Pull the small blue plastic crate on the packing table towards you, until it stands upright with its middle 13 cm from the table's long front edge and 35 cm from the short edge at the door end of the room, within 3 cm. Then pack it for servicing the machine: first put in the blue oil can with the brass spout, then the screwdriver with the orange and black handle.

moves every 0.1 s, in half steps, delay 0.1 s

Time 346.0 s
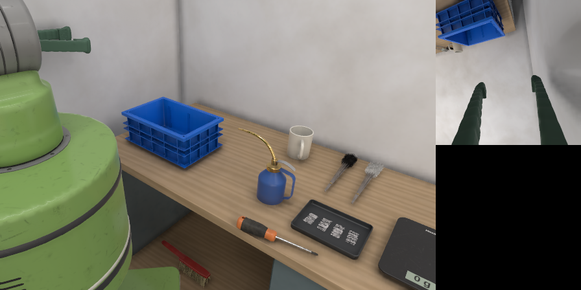C530 R398552499577507564437496577140e359456423

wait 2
Re496500504
R500502500e493498507
Re489496509
Re488496513
Re487494513
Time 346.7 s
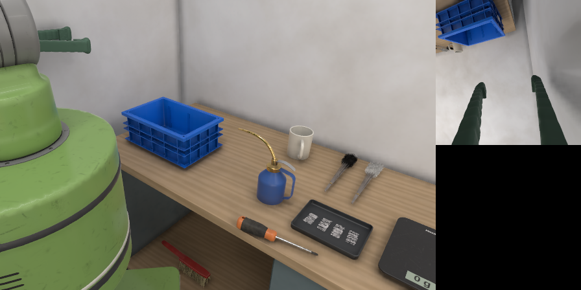C530 R398552499577507563437496577140e357455425

Re484494514
Re484492516
Re482492516
Re484492516
Re484494514
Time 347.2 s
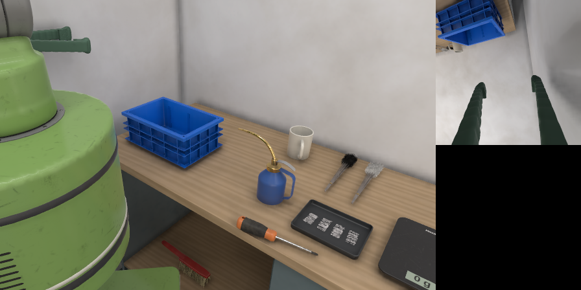C530 R398552499577507563437496577140e353453429

Re486494515
Re487494513
Re487494513
R500500500e489494511
Re491494509
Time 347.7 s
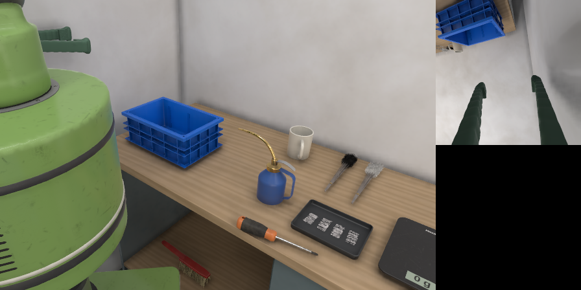C530 R398552499577507563437496577140e349452433

Re493494507
R500498500
Re498496502
hold
hold
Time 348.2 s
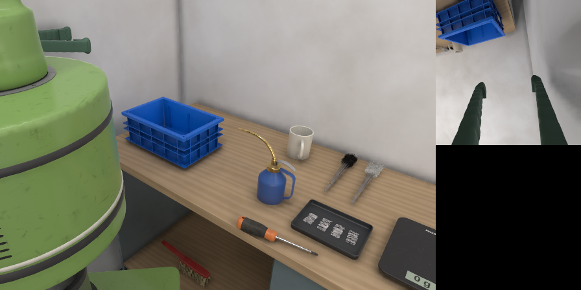C530 R398552499577507563437496577140e347451434

hold
hold
R520504502499506506500
R540508503496512514497
R558512505496518520500
R566516501495520524500
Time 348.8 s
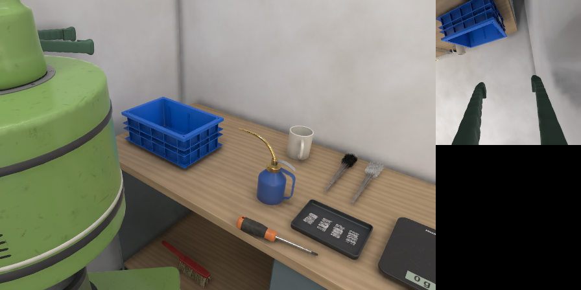C530 R402553499579511560440494580140e350449436

R569520498495522526500
R569522494495524528493
R565524491497526530500
R562524489496524532496
R554526486498524532500
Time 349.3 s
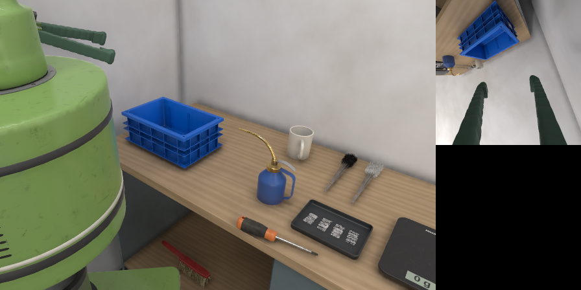C530 R423559498585536539464484592130e370436442

R546526483501524530497
R538526484501524530500
R534526484503522530500
R528526485504522533500
R520526484504522533495
